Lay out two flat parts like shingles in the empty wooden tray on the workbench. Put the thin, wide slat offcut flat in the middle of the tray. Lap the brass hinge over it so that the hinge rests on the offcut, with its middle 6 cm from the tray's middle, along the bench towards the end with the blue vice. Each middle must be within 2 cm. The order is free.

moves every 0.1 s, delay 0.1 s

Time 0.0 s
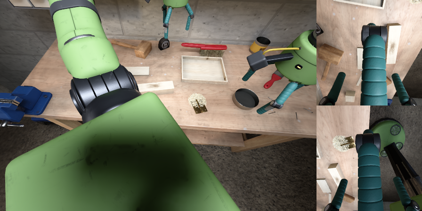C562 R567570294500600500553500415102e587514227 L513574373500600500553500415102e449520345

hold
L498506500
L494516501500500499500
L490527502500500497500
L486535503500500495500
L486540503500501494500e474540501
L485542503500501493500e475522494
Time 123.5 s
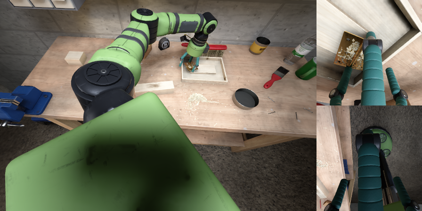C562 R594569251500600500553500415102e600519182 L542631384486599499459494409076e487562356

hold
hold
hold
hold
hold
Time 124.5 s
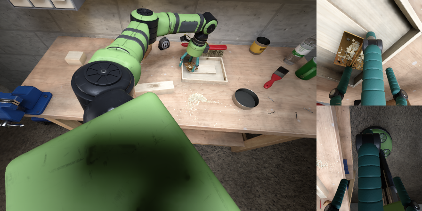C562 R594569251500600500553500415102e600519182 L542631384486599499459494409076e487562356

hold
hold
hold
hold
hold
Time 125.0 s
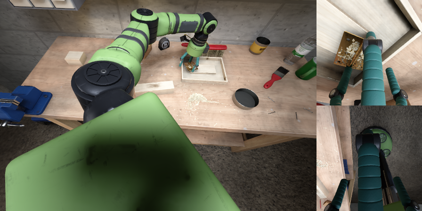C562 R594569251500600500553500415102e600519182 L542631384486599499459494409076e487562356

hold
hold
hold
hold
hold
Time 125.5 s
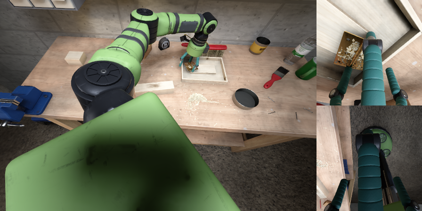C562 R594569251500600500553500415102e600519182 L542631384486599499459494409076e487562356

hold
hold
hold
hold
hold
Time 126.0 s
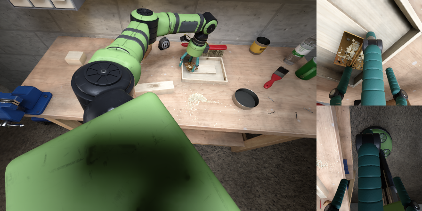C562 R594569251500600500553500415102e600519182 L542631384486599499459494409076e487562356

hold
hold
hold
hold
hold
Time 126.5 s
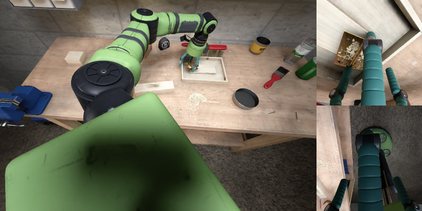C562 R594569251500600500553500415102e600519182 L542631384486599499459494409076e487562356

hold
hold
hold
hold
hold
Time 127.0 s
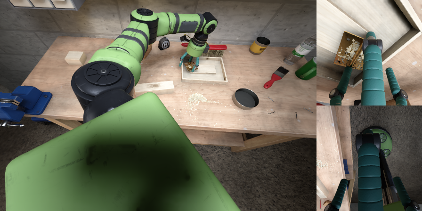C562 R594569251500600500553500415102e600519182 L542631384486599499459494409076e487562356

hold
hold
hold
hold
hold
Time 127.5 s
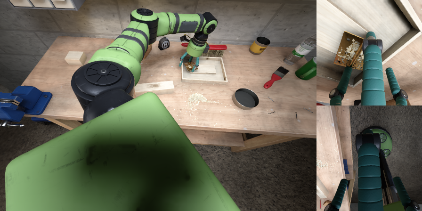C562 R594569251500600500553500415102e600519182 L542631384486599499459494409076e487562356

hold
hold
hold
hold
hold
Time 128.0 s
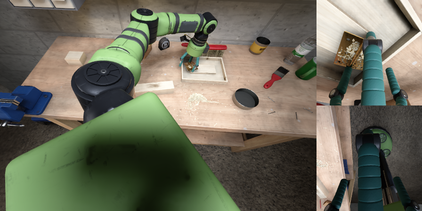C562 R594569251500600500553500415102e600519182 L542631384486599499459494409076e487562356

hold
hold
hold
hold
L500501501500500500500
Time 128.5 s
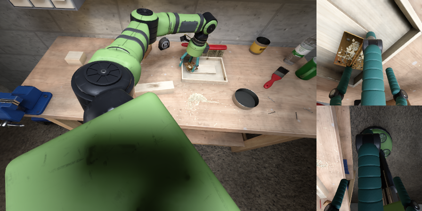C562 R594569251500600500553500415102e600519182 L542631384486599499459494409076e487562356

hold
hold
L500501500
hold
L500500500500500500500
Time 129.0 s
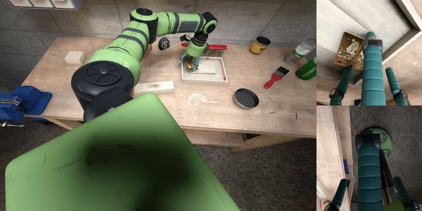C562 R594569251500600500553500415102e600519182 L541631384486599500459494409076e487562355

hold
hold
hold
L500500500500500500526
hold
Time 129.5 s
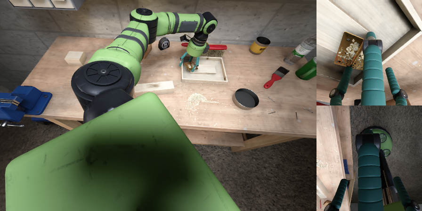C562 R594569251500600500553500415102e600519182 L541631384486599500459494409076e487562355

hold
hold
hold
hold
hold
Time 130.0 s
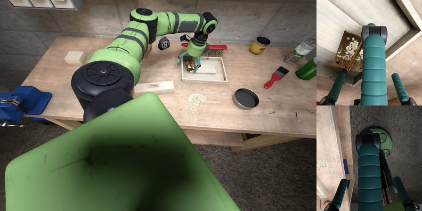C562 R594569251500600500553500415102e600519182 L541631384486599500459494409102e487562355

hold
hold
hold
hold
hold
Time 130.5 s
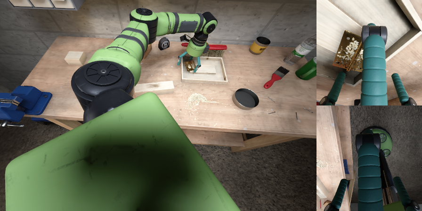C562 R594569251500600500553500415102e600519182 L541631384486599500459494409102e487562355

hold
hold
hold
hold
hold
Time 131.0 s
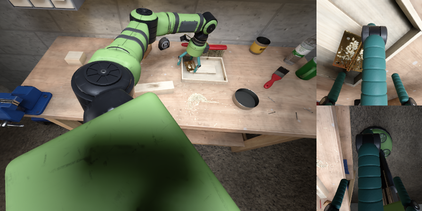C562 R594569251500600500553500415102e600519182 L541631384486599500459494409102e487562355

hold
hold
hold
hold
hold
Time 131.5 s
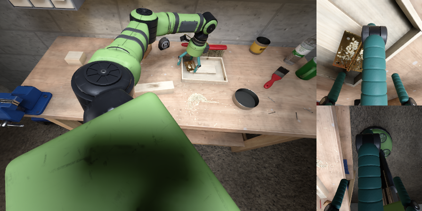C562 R594569251500600500553500415102e600519182 L541631384486599500459494409102e487562355

hold
hold
hold
hold
hold
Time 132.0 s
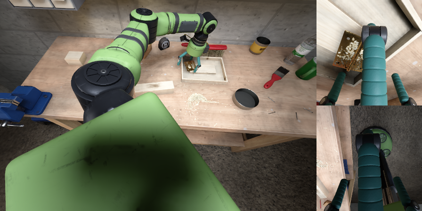C562 R594569251500600500553500415102e600519182 L541631384486599500459494409102e487562355

hold
hold
hold
hold
hold
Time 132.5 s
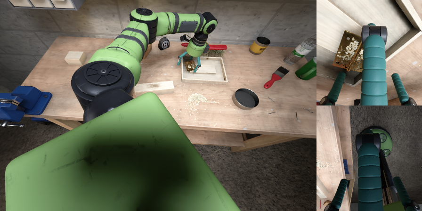C562 R594569251500600500553500415102e600519182 L541631384486599500459494409102e487562355

hold
hold
hold
hold
hold
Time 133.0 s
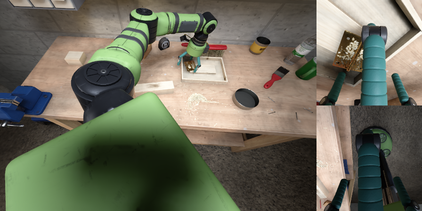C562 R594569251500600500553500415102e600519182 L541631384486599500459494409102e487562355

hold
hold
hold
hold
hold
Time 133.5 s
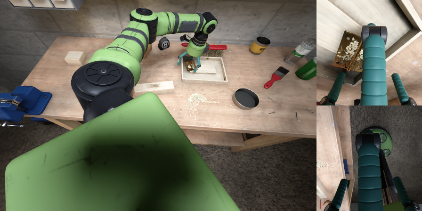C562 R594569251500600500553500415102e600519182 L541631384486599500459494409102e487562355

hold
hold
hold
hold
hold
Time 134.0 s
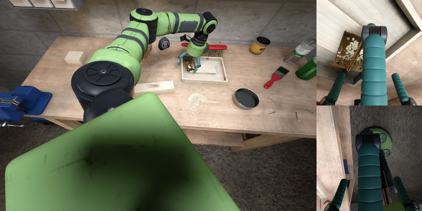C562 R594569251500600500553500415102e600519182 L541631384486599500459494409102e487562355

hold
hold
hold
hold
hold
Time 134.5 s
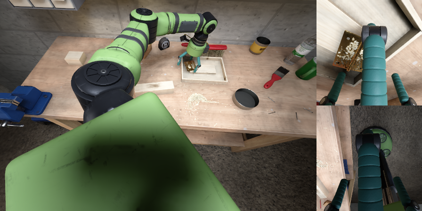C562 R594569251500600500553500415102e600519182 L541631384486599500459494409102e487562355

hold
hold
hold
hold
hold
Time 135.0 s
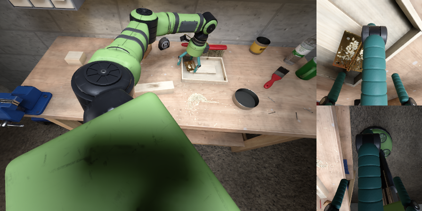C562 R594569251500600500553500415102e600519182 L541631384486599500459494409102e487562355

hold
hold
hold
hold
hold
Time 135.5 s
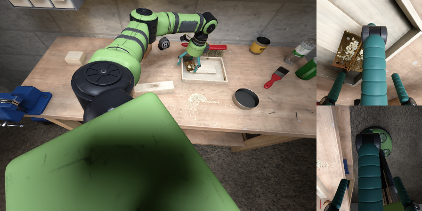C562 R594569251500600500553500415102e600519182 L541631384486599500459494409102e487562355

hold
hold
hold
hold
hold
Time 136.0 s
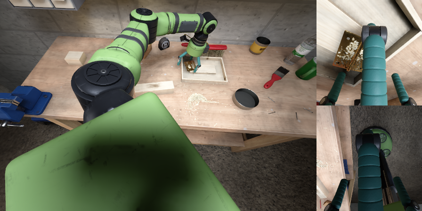C562 R594569251500600500553500415102e600519182 L541631384486599500459494409102e487562355

hold
hold
hold
hold
hold
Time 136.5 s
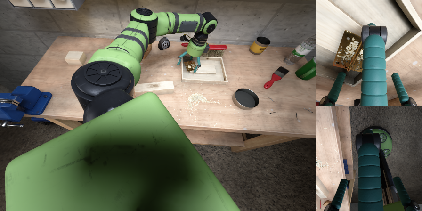C562 R594569251500600500553500415102e600519182 L541631384486599500459494409102e487562355

hold
hold
hold
hold
hold
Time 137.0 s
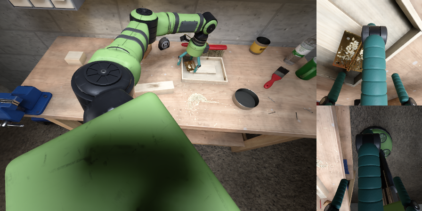C562 R594569251500600500553500415102e600519182 L541631384486599500459494409102e487562355

hold
hold
hold
hold
hold
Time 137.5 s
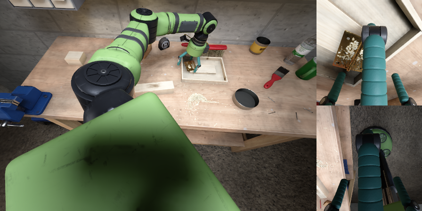C562 R594569251500600500553500415102e600519182 L541631384486599500459494409102e487562355

hold
hold
hold
hold
hold
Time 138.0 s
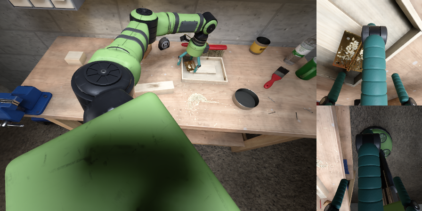C562 R594569251500600500553500415102e600519182 L541631384486599500459494409102e487562355

hold
hold
hold
hold
hold
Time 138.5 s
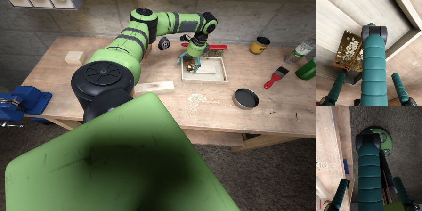C562 R594569251500600500553500415102e600519182 L541631384486599500459494409102e487562355

hold
hold
hold
hold
hold
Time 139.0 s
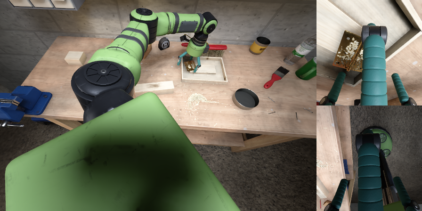C562 R594569251500600500553500415102e600519182 L541631384486599500459494409102e487562355

hold
hold
hold
hold
hold
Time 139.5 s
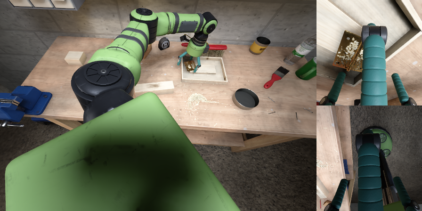C562 R594569251500600500553500415102e600519182 L541631384486599500459494409102e487562355

hold
hold
hold
hold
hold
